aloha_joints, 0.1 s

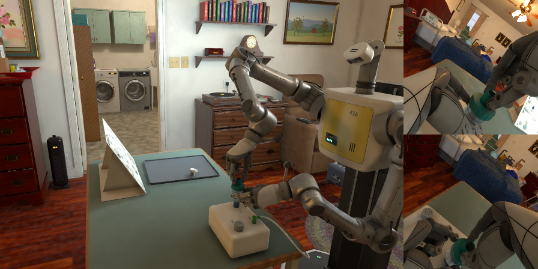R joints 112 41 -105 107 -110 57 -86, 579 -9 194, -1 1 -100, 100 9 -1, 7, tips 16 34 134, 17 66 135, 7 48 74, -11 44 66. L joints 4 -2 -8 122 -163 54 -118, 580 -3 143, 43 -83 -34, -89 -46 0, 21, tips 14 -23 134, 16 -73 135, 7 -48 67, -11 -47 60. Torso joints 655. Base. Camera 1042 799 658, -35 -89 -31, -93 36 2
[0.067, -0.034, -0.132, 2.129, -2.837, 0.940, -2.064, 0.20, 0.014, -0.023, 0.134, 0.016, -0.073, 0.135, 0.007, -0.048, 0.067, -0.011, -0.047, 0.060, 1.961, 0.709, -1.838, 1.860, -1.924, 0.991, -1.494, 0.06, 0.016, 0.034, 0.134, 0.017, 0.066, 0.135, 0.007, 0.048, 0.074, -0.011, 0.044, 0.066, 0.655, 0.000, 0.000, 0.000]

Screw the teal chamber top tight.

[0.068, -0.034, -0.131, 2.129, -2.836, 0.942, -2.063, 0.05, 0.009, -0.048, 0.128, 0.019, -0.051, 0.128, 0.007, -0.048, 0.067, -0.011, -0.047, 0.060, 1.987, 0.582, -1.836, 1.775, -1.823, 1.262, -1.139, 0.00, 0.017, 0.049, 0.128, 0.019, 0.049, 0.129, 0.007, 0.048, 0.071, -0.011, 0.045, 0.063, 0.655, 0.000, 0.000, 0.000]
